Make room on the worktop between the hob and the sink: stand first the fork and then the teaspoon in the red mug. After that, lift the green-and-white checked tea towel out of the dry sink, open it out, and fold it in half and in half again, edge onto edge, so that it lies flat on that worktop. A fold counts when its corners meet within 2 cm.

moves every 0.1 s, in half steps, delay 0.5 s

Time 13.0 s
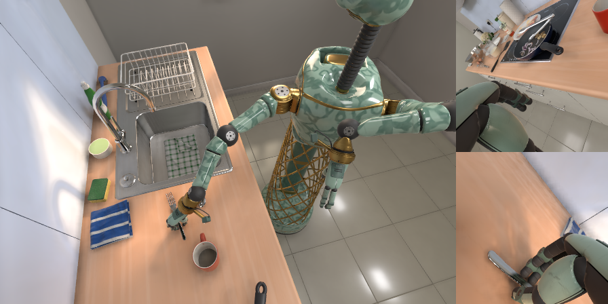C555 R447713316498600498409497458010t514526605i518549606m504549606e495647371 L567661326500600500521500598081t513510603i518411604m503411605e625600344

Rt503530485
Rt502521490i499488494m500493497
Rt502520490i498487493
Rt503521490m500493497
Rt504522489i500486493
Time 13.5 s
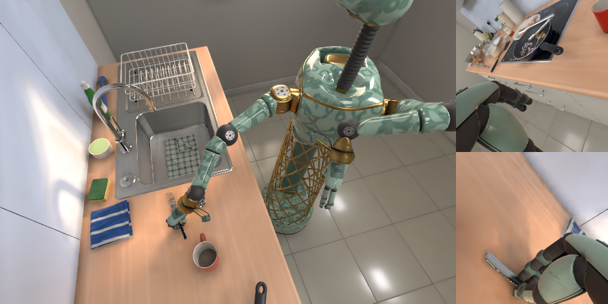C555 R447712316498600498409497458003t513529605i518544605m503546605e495647371 L567661326500600500521500598081t513510603i518411604m503411605e625600344

Rt504523488i498486492m500493496
Rt503524487i498485492
Rt504525486i498485491
R506504504502498500500t504526486i498484491
R506492504
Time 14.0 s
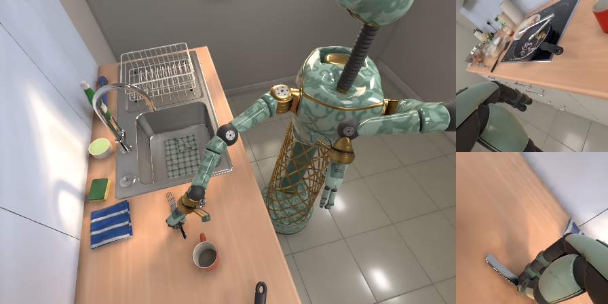C555 R446712316497600498409497458000t513534603i518541604m504544604e495647371 L567661326500600500521500598081t513510603i518411604m503411605e625600344

R504476504502498498500
R504458504502498498500t505525486m502492496
R508446504e492480508
R510444505
R510454507m500490494
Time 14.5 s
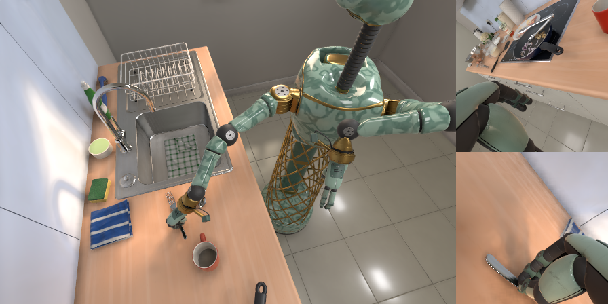C555 R446712316497600499409497458000t512535603i517541604m503544604e494646371 L567661326500600500521500598081t513510603i518411604m503411605e625600344

R508476506
R506492504
hold
Rt506521488
R508496504
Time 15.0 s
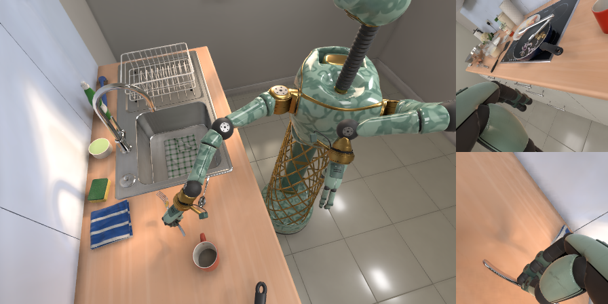C555 R446701315499600500410498457000t510538602i518539603m505546606e492639375 L567661326500600500521500598081t513510603i518411604m503411605e626599344

R512486501496500498500
R516472495490502495500
R523452485483502489500
R527436480477502485500t507521488i499488493m499489495
R534426474473502482500
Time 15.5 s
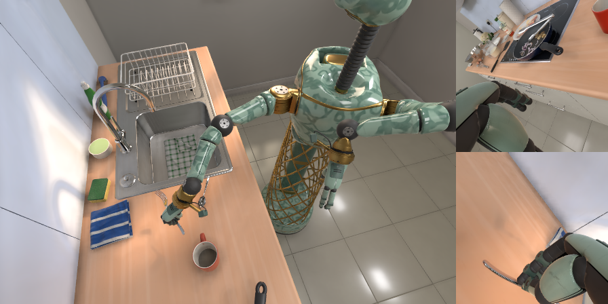C555 R446699315499600500410499457000t510539602i518539603m505546606e491638375 L567661326500600500521500598081t513510603i518411604m503411605e626599344

R536424472471502482500i499488493
R525452483483502489500
Rt507520489i499487493
hold
R504500504
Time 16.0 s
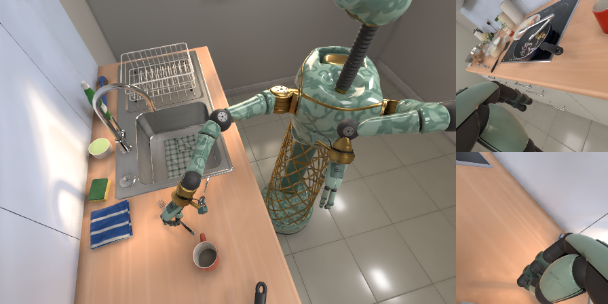C555 R451687310508599485409501458000t510541600i517536602m503545605e490633379 L567661326500600500521500598081t513510603i518411604m503411605e626599344

R504502506500498502500t505515492i500492496m501493496
R504508508502494504500t503500499i501506501m501502499
R501516512506486506500t502485502i502514503m501509500
R499524516508480508500t503482503i502517503m500510501
R497530520507478510500t502484503i502515503m500509501
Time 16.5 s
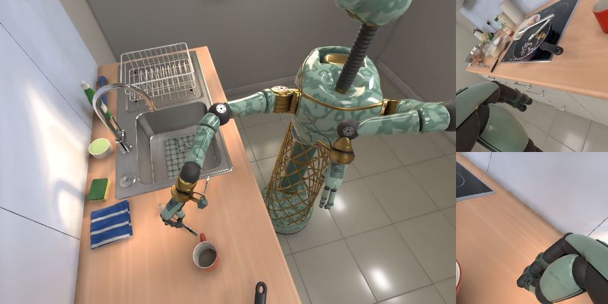C555 R455679306515596475409503459000t509541601i517535602m502544605e490631380 L567661326500600500521500598081t513510603i518411604m503411605e626599344

R497536522509474511500t501492501i501509501
R497540522511472513500
R497540522511472513500t501499501i500502500
R497540524511472513500
R497540524511472513500i499500500
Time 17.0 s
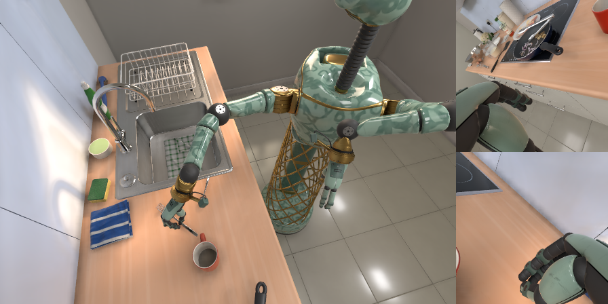C555 R453683308512597480414500449011t511527603i518550605m503553605e489633382 L567661326500600500521500598081t513510603i518411604m503411605e626599344

R499542522509474513500t501501500i499499499m501499499
R499544522507476510500
R501540518506484506500
R503532512
R506520506
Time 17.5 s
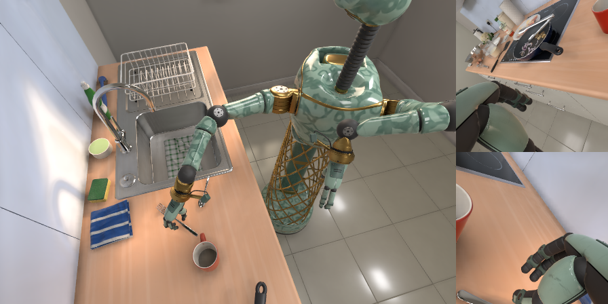C555 R451695314504600493431498428021t512522604i519556606m503556606e488638383 L567661326500600500521500598081t513510603i518411604m503411605e626599344

hold
R508498504
hold
hold
hold
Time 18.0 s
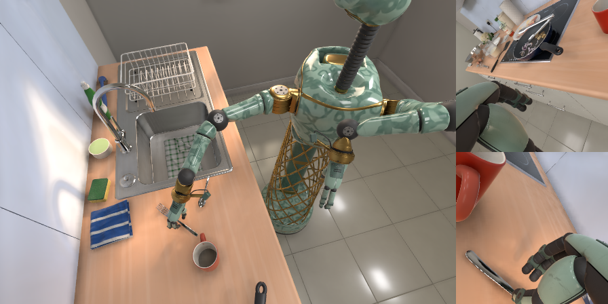C555 R449706317499600498443498418019t512523604i518555605m504555605e488643383 L567661326500600500521500598081t513510603i518411604m503411605e626599344

hold
R508496502
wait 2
R508508504
R508518504498500502500
R506522504
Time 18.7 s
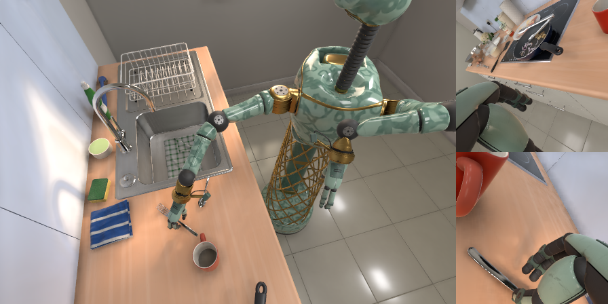C555 R449706317499600498443498418019t512523604i518555605m504555605e488643383 L567661326500600500521500598081t513510603i518411604m503411605e626599344

R506520504498500502500
R508516504
R508510504
R508504504
hold
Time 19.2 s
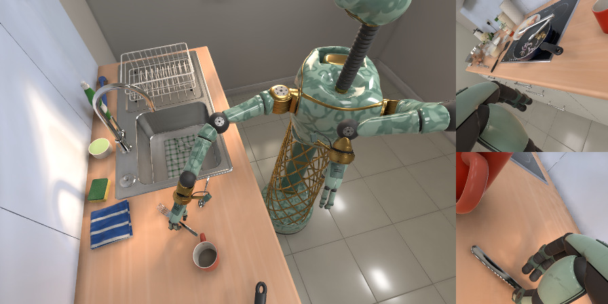C555 R449710317498600497443497418019t512523604i518555605m504555605e488644382 L567661326500600500521500598081t513510603i518411604m503411605e626599344

hold
R506500504t501499501m500500501
Rt501502501i500497501m500497501
Rt501504500i500496500m500496500
Rt500505500i500495500m500494500
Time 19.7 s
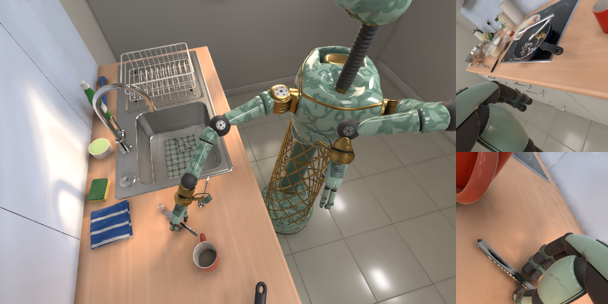C555 R449713317498600496443496418019t512524604i518555605m504555605e489646381 L567661326500600500521500598081t513510603i518411604m503411605e626599344

Rt500506500i500494500m500495500
Ri500495500m500495500
Rt500506500i500494500m500494500
Rt500502500i500494500m500494500
Rt501505498i499497499m500499499
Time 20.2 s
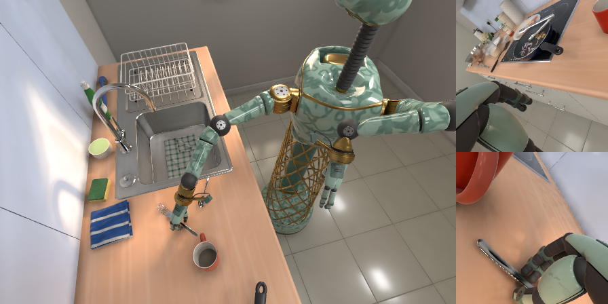C555 R449713317498600497443496418013t512526605i518551605m504551605e489646381 L567661326500600500521500598081t513510603i518411604m503411605e626599344

Rt501509497i499496498m500499498
Rt502513496i499494497m500498498
Rt502512496i500496497
hold
hold
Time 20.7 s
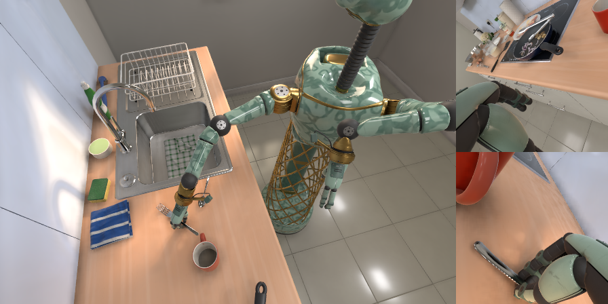C555 R449712317498600496443496418006t512528605i518546607m504546606e489646381 L567661326500600500521500598081t513510603i518411604m503411605e626599344

hold
hold
hold
hold
hold
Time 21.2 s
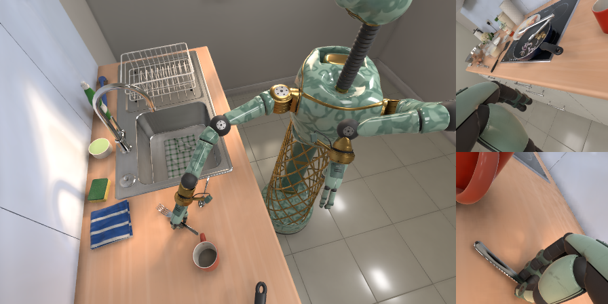C555 R449713317498600497443496418005t513530604i518547606m504547605e489646381 L567661326500600500521500598081t513510603i518411604m503411605e626599344

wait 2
R506486504
R506472504
R506460504t500510497i499493497m500497498
R508452504
R508452504
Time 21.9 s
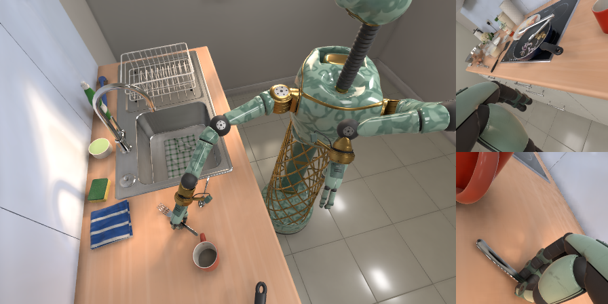C555 R449713317498600497443496418005t513530604i518547605m504547605e489646381 L567661326500600500521500598081t513510603i518411604m503411605e626599344

R508460504e496492506
R508478504e498500502
Re502502498
R506498504
hold
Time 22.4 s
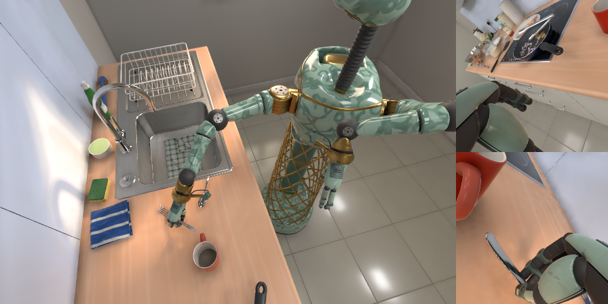C555 R449703317498600497443496418004t512530604i517547605m504547605e487640384 L567661326500600500521500598081t513510603i518411604m503411605e626599344

hold
R508498504496500496500
R506496504492500492500
R506494504489500485500
R506494504485500479500
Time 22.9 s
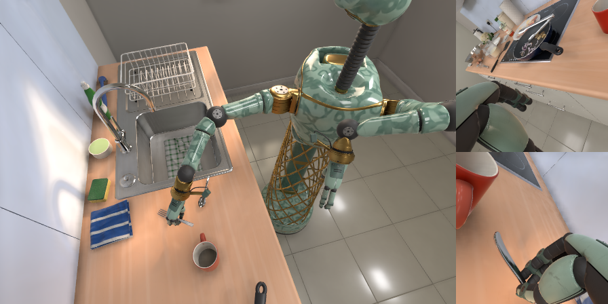C555 R449700317498600497443496418004t511530604i517547605m504546605e487640385 L567661326500600500521500598081t513510603i518411604m503411605e626599344

R506492504481502477500
R508490506479504475500t503508498i500494498m500499500
R510488507480506473500t501502499i500499500
R512484505478508473500t501503499i500498500
R512486505481508479500t500500502i500498501m500497501
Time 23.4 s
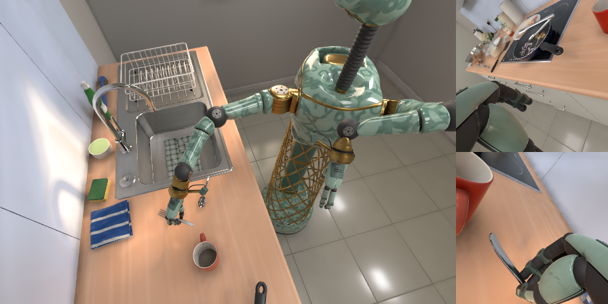C555 R449700317509599489442496418003t511530604i517547605m504546604e486642387 L567661326500600500521500598081t513510603i518411604m503411605e626599344

R510492505
R506496502498500498500t501502501
R506496502t501504499i500496499
Rt501507497i500495498m500497498
Rt501504498i500496499m500498499
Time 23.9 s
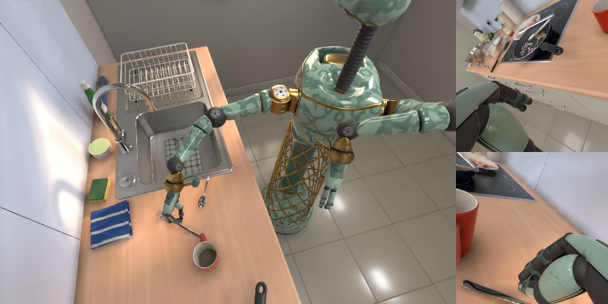C555 R451697317531590469437495423000t512535604i518544605m504545605e486645390 L567661326500600500521500598081t513510603i518411604m503411605e626599344

Rt501505499
R506498504502500502500t501503499i499498499m500500499
R506500502504498506500t501497500i500504500m500505500
R508504500505496512500t501490500i501511500m500511500
R508508498511494519500t501489500i500511500m500512501
R506512498515492523500i500511500
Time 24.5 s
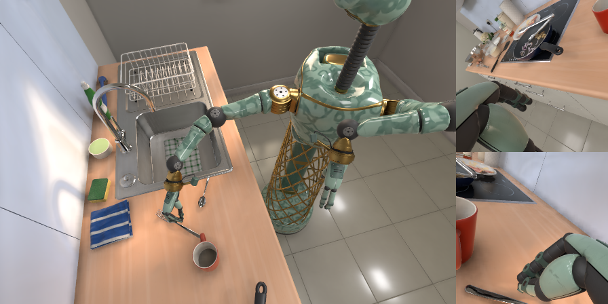C555 R451696317532589468437495423000t512535604i518542606m503542605e486645390 L567661326500600500521500598081t513510603i518411604m503411605e626599344

R508514498516492527500i499507500
R506514498516492529500m500502500
R506514498516490529500
R508514498516492527500
R508512498515492525500
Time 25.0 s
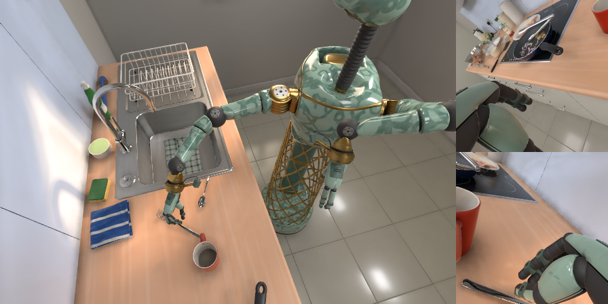C555 R450698316523594475440494420013t513526605i518550605m503553605e486644388 L567661326500600500521500598081t513510603i518411604m503411605e626599344

R506514500511494521500
R506520502509496515500
R508524504506496508500
R508526504502498504500
R508524504
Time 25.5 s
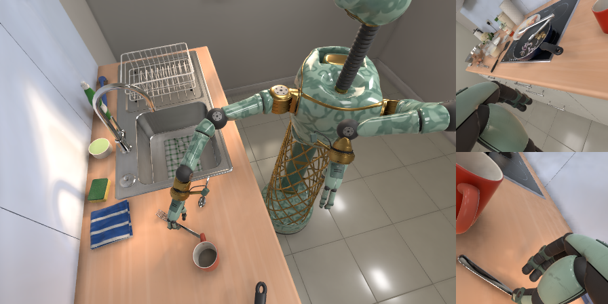C555 R450703315498600492449492414020t513523605i517556606m503556605e487641384 L567661326500600500521500598081t513510603i518411604m503411605e626599344

R506518504
R508510504
hold
hold
hold
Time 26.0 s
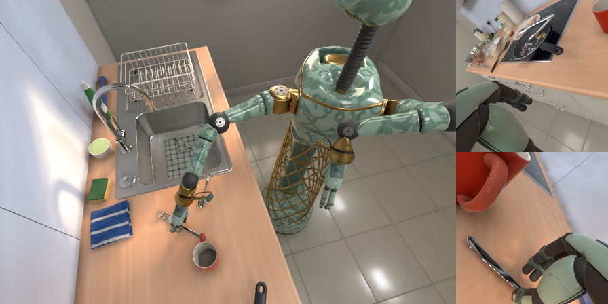C555 R449710315489599497453492412020t513523605i517556606m503556605e489644380 L567661326500600500521500598081t513510603i518411604m503411605e626599344

hold
R508498504502500500500t500506500i500494500m500495500
hold
R506500504502500498500t500506500i500493500m500495500
Rt500505500i500493500m500494500
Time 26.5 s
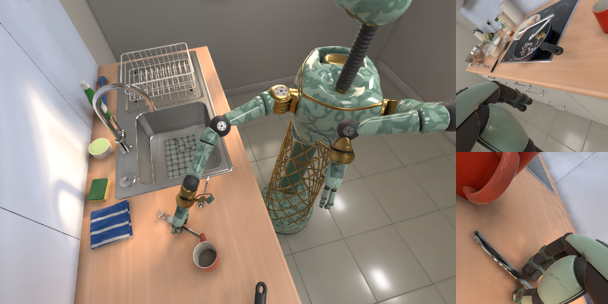C555 R449712315489599497453492412020t512523605i517556606m503556605e489645380 L567661326500600500521500598081t513510603i518411604m503411605e626599344

R508498504502500500500t500505500i500493500m500495500
Rt500501500i500496500m500494500
Rt501503499i500495498m500499499
Rt501508497i500493497m500498498
Rt502513496i500492497m500498498
hold
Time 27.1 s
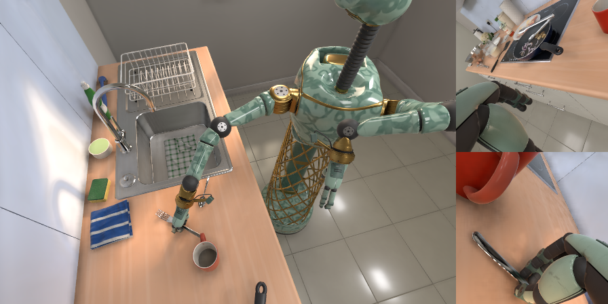C555 R449712315490599499453494412006t512529605i517548606m503549606e490646379 L567661326500600500521500598081t513510603i518411604m503411605e626599344

Ri499492497
hold
hold
Rt502517494i499488495m501495498
Rt503521491i498485493m501494497
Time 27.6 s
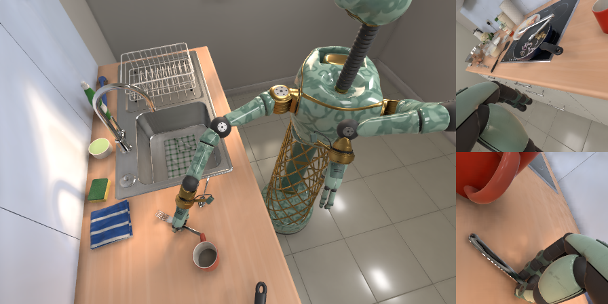C555 R449713315490599500453495412004t512530605i518546606m503547605e490646379 L567661326500600500521500598081t513510603i518411604m503411605e626599344

Rt503522491
Rm500494497
Ri503484493
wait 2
R506488504
R506478504
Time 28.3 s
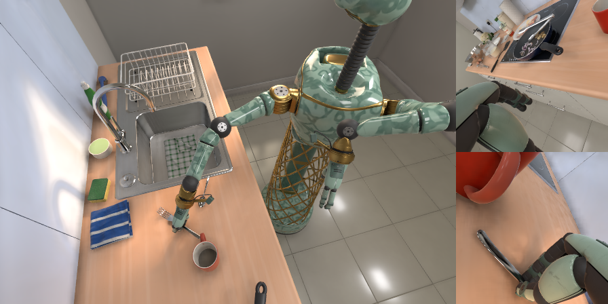C555 R449713315490599500453495412003t512531605i514546606m504546605e490646379 L567661326500600500521500598081t513510603i518411604m503411605e626599344

R508470504
R508468504
R508468504
R508472506
R508484506t502521491m500497499
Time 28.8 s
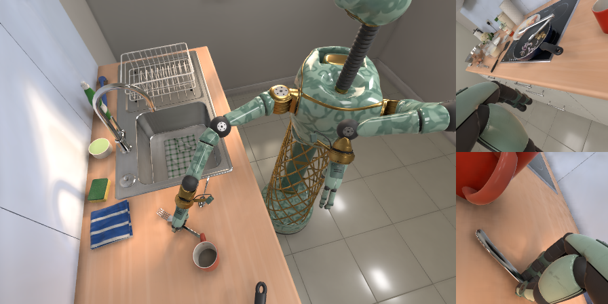C555 R449711315490599500453495412003t512531605i515546606m504546605e489644379 L567661326500600500521500598081t513510603i518411604m503411605e626599344

hold
hold
R508492502498502496500
R510486503494502492500
R510482505491504487500
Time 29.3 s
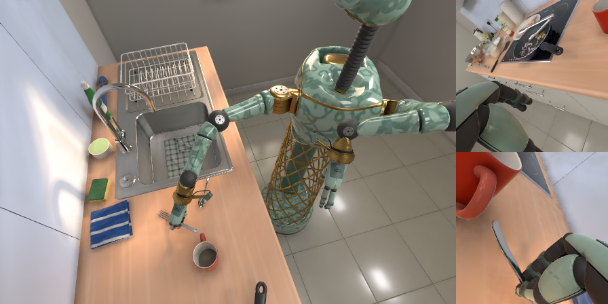C555 R449704315490599500453495412002t512531605i515546606m504545604e488640382 L567661326500600500521500598081t513510603i518411604m503411605e626599344

R510478507489506483500
R512472507487506479500
R512466507483508475500
R512464505480510471500
R514466505480510471500
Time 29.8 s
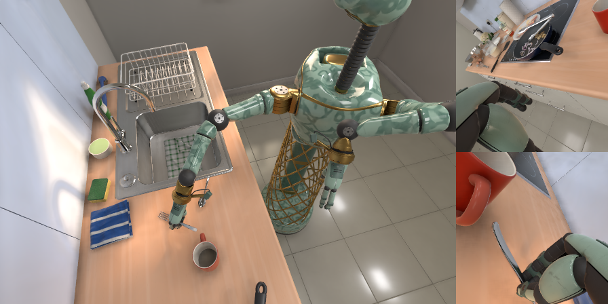C555 R450702315496600496451494413002t511531604i515546606m504545604e488640383 L567661326500600500521500598081t513510603i518411604m503411605e626599344

R514466505480512473500
R516468505478514473500
R516468505478514473500
R516468507477514475500t505521492i501483493
R516470507477514475500
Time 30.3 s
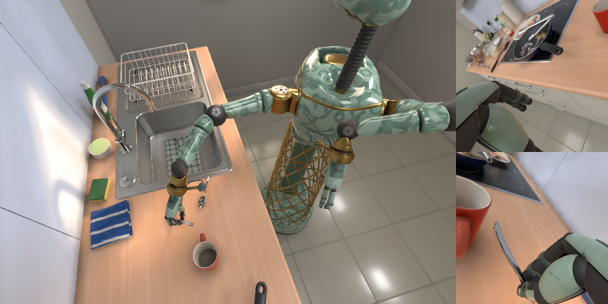C555 R452694315520596479443494418002t510531604i515546606m504546605e486640389 L567661326500600500521500598081t513510603i518411604m503411605e626599344

R516470505476514474500
R516472503475514476500t506519492i497486494
R516470503475514478500t507517493i496486494m500494498
R518466503475514478500i497486494
R518464503475514480500t505512494
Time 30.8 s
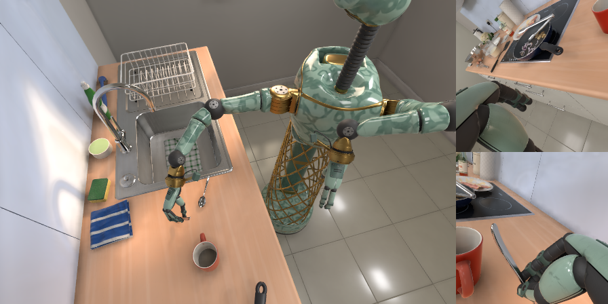C555 R455685315538581456431494428001t510533604i519545606m504547605e484640397 L567661326500600500521500598081t513510603i518411604m503411605e626599344

R516464501479512485500t506512494i500492496m501493497
R512476501489506491500t506513494
R508490500i501492496
hold
Rt507512495i501493497m500494497
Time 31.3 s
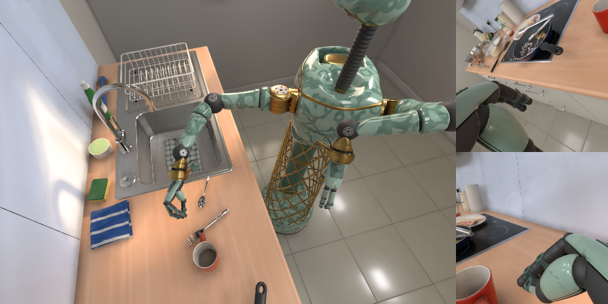C555 R459676314546559433420494440000t508540602i516537603m503546605e484641405 L567661326500600500521500598081t513510603i518411604m503411605e626599344

R506490502t505504499i502499500m500497498e500494494 L504494502e494496498
R506474504t504497501i502503501m500499499e500480494 L504478502e494482498
R506460504i502503501m500499500e500464494 L504464502e494468500
R506448502e500458494 L504454504e496462500
R506446502e500458496 L504450502e496460500
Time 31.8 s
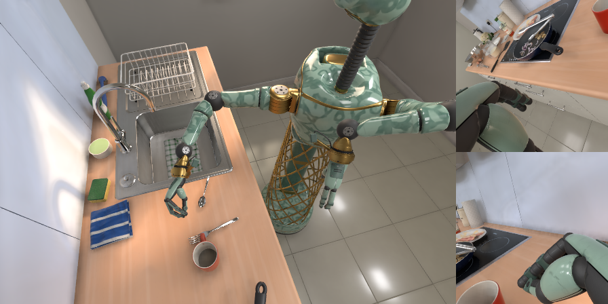C555 R459673313546553429418494442000t508539602i516536603m504545605e484641406 L567661326500600500521500598081t513510603i518411604m503411605e626599344

R508452502e500460496 L504454502e494460500
R508458502t502499500e500460494 L502460502e492462498
R506468502e500460492 L502472502e488466495
Rm500498499e501476490 L504488502e490482495
R504494502
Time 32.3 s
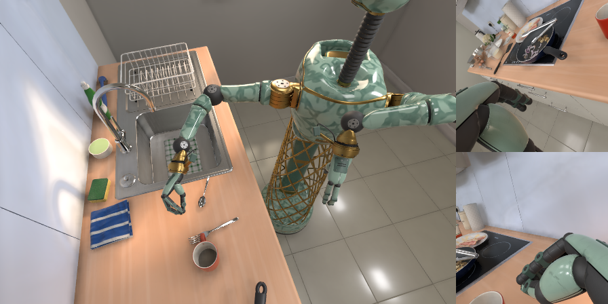C555 R459663314546553429418494442000t510537602i518539604m503546606e484632406 L567651326500600500521500598081t513510603i518411604m503411605e627590344

hold
hold
hold
R510500505500496504500i501502501
R514506503502492508500t502496501i501505502m500502500
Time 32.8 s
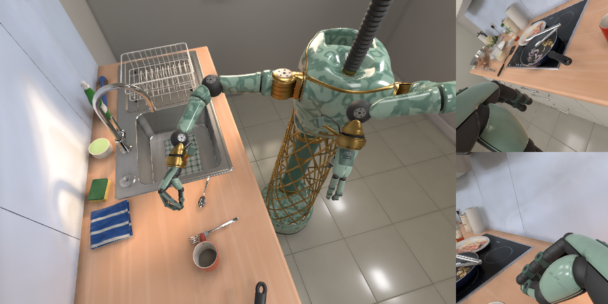C555 R459657314546554429418494442000t510537602i518539604m503545605e484625406 L567645326500600500521500598081t513510603i518411604m503411605e626583344

R516516503503486514500t502490501i501512502m500507500
R520524503505478520500t501487501i501514501m500510500
R522528503507474524500i501515501
R524530503508474527500t500494501i499508500m500505500
R524532503506474526500t501498501
R526532504507472524500i498499499
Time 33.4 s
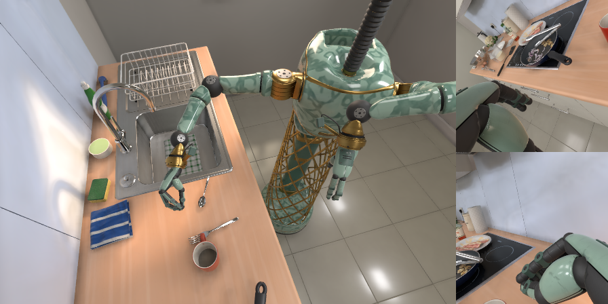C555 R460659314547556432421491439000t511534603i519542606m503546605e484625405 L567645326500600500521500598081t513510603i518411604m503411605e626583344

R524532503509472525500
R524534503508474527500t501500500
R526534504506474526500
R526532504506472526500
R524532503506472526500
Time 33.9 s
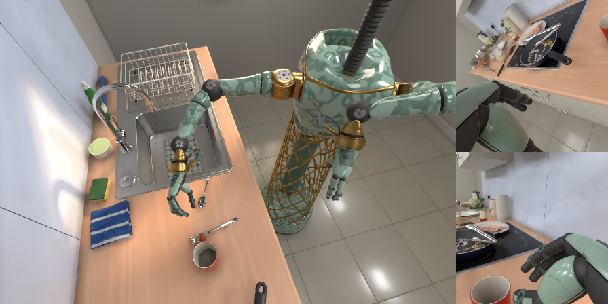C555 R465668315547571447442479421021t511523604i519557606m503556605e484627401 L567645326500600500521500598081t513510603i518411604m503411605e626583344

R526534506506474526500
R526532504506474526500
R526532504509472525500
R526534504509472525500
R526534506506474526500
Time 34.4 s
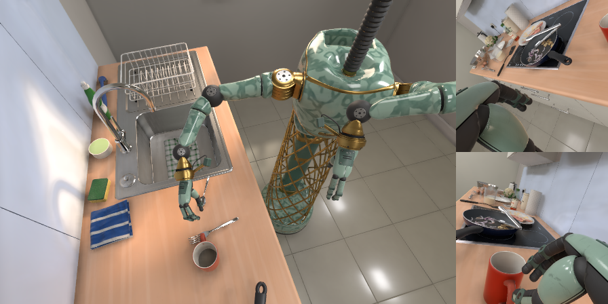C555 R471678315539585464471474408020t512523604i518556606m503556605e484629397 L567645326500600500521500598081t513510603i518411604m503411605e626583344

R526534506506474526500
R526534506506472526500
R526534504506472526500
R526532504507474524500
R526530504507476522500
